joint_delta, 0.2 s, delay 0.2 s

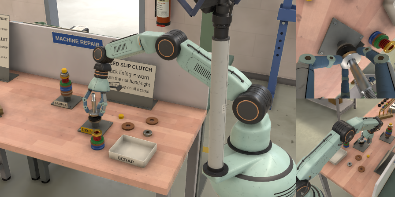R joints -28 55 56 22 69 -108, 526 387 82, -23 32 -92, -56 73 39, 43, tips 0 -16 133, 33 18 149, -31 16 149. Torso joints 307. Base. Camera -838 962 1000, 73 -46 -50, -52 -85 1

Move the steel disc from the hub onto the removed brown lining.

R498459474492562528485t500501500i492497499m508498498 B500500500
